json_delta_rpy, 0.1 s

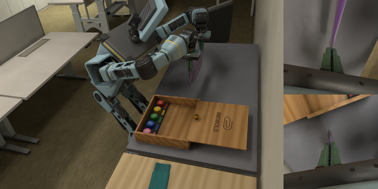R 491 45 219, 0 0 -100, -98 -20 0, 4. L 436 301 218, 0 1 -100, -98 -20 0, 3. Base. Camera 1150 -1135 1017, -55 61 -57, 79 59 -13

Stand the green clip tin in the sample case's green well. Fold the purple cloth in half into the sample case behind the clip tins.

{"right": {"position": {"x": 8.5, "y": -20.1, "z": -0.1}, "rotation": {"roll": 0.1, "pitch": 0.0, "yaw": 0.5}, "grip": 0.05}, "left": {"position": {"x": 6.8, "y": -20.7, "z": 0.0}, "rotation": {"roll": 0.0, "pitch": 0.0, "yaw": 0.4}, "grip": 0.05}}
